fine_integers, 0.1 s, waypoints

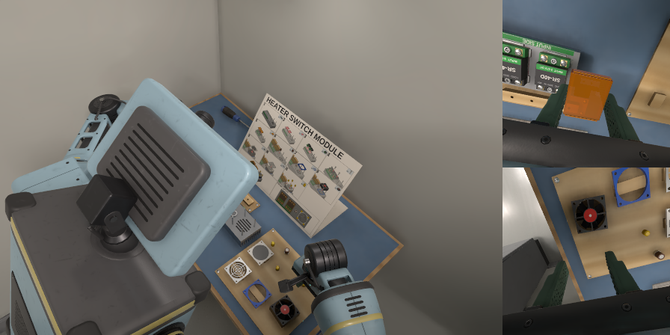R 419 -258 124, 1 0 -100, 6 100 0, 52. L 450 258 96, 1 1 -100, -1 100 1, 49. Base. Camera 90 -377 973, 43 48 -76, 77 -64 4
41941,-25785,12350,953,31329,70,5185,44987,25808,9628,-151,31344,143,4913,0,0,0

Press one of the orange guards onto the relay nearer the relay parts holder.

41934,-25787,12363,933,31328,122,5185,44812,22926,9811,-680,31289,50,3933,11,26,0
